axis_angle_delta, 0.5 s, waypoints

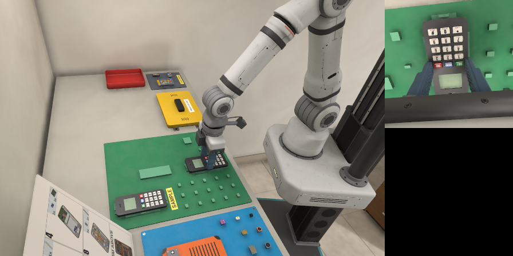R 430 148 27, 0 0 -100, -30 95 0, 49. Camera 533 767 645, -5 -78 -62, -100 -1 9

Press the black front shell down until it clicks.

position: -0.1 0.0 -1.4
